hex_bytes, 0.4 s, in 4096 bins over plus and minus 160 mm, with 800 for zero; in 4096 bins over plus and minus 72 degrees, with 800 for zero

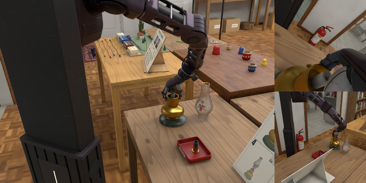R 145 557 1052, 0 100 0, -100 0 5, 50, tips 12 7 105, 20 71 105, 5 70 105, -8 35 48, -18 35 43. Base. Camera 684, -2 44 90, 100 5 0

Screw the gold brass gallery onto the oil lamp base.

80C7F87F580B80DC388E78008008008008008008008008007F480B7F4800800800800800800
